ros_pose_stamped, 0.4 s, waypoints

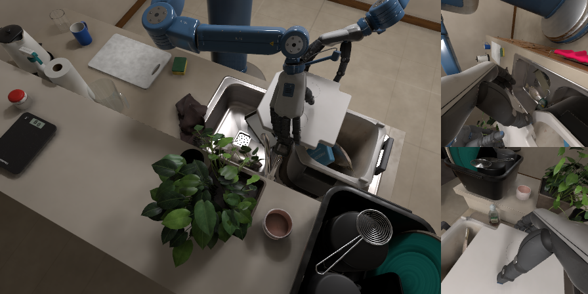R 897 -98 437, 15 39 -91, 70 -69 -17, 136, tips 21 -16 175, 30 145 178, 6 148 178, -18 150 173, -39 143 148. L 712 81 410, 49 -47 -73, 82 54 21, 105, tips 32 -5 178, 30 -132 178, 6 -131 177, -14 -136 172, -39 -135 152. Camera 1258 -505 1242, -41 12 -91, 32 95 -2
right_pose: {position: {x: 0.8971, y: -0.0983, z: 0.4374}, orientation: {x: -0.907, y: -0.363, z: -0.147, w: 0.155}}
right_gripper: {position: 0.1363}
right_thumb: {thumb_x: 0.0214, thumb_y: -0.0157, thumb_z: 0.1751}
right_index: {index_x: 0.0301, index_y: 0.1454, index_z: 0.1776}
right_middle: {middle_x: 0.0060, middle_y: 0.1482, middle_z: 0.1783}
right_ring: {ring_x: -0.0181, ring_y: 0.1497, ring_z: 0.1729}
right_little: {little_x: -0.0390, little_y: 0.1428, little_z: 0.1480}
left_pose: {position: {x: 0.7118, y: 0.0810, z: 0.4098}, orientation: {x: 0.474, y: 0.800, z: -0.083, w: 0.357}}
left_gripper: {position: 0.1054}
left_thumb: {thumb_x: 0.0316, thumb_y: -0.0048, thumb_z: 0.1776}
left_index: {index_x: 0.0300, index_y: -0.1318, index_z: 0.1784}
left_middle: {middle_x: 0.0057, middle_y: -0.1313, middle_z: 0.1774}
left_ring: {ring_x: -0.0140, ring_y: -0.1364, ring_z: 0.1722}
left_little: {little_x: -0.0393, little_y: -0.1346, little_z: 0.1521}

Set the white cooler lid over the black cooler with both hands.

right_pose: {position: {x: 0.9604, y: -0.0380, z: 0.4322}, orientation: {x: -0.909, y: -0.355, z: -0.155, w: 0.157}}
right_gripper: {position: 0.1258}
right_thumb: {thumb_x: 0.0216, thumb_y: -0.0160, thumb_z: 0.1755}
right_index: {index_x: 0.0285, index_y: 0.1308, index_z: 0.1811}
right_middle: {middle_x: 0.0050, middle_y: 0.1463, middle_z: 0.1788}
right_ring: {ring_x: -0.0182, ring_y: 0.1495, ring_z: 0.1729}
right_little: {little_x: -0.0374, little_y: 0.1342, little_z: 0.1518}
left_pose: {position: {x: 0.7849, y: 0.1316, z: 0.4044}, orientation: {x: 0.476, y: 0.800, z: -0.079, w: 0.356}}
left_gripper: {position: 0.1081}
left_thumb: {thumb_x: 0.0211, thumb_y: -0.0026, thumb_z: 0.1768}
left_index: {index_x: 0.0299, index_y: -0.1312, index_z: 0.1783}
left_middle: {middle_x: 0.0054, middle_y: -0.1313, middle_z: 0.1774}
left_ring: {ring_x: -0.0180, ring_y: -0.1324, ring_z: 0.1730}
left_little: {little_x: -0.0390, little_y: -0.1348, little_z: 0.1518}
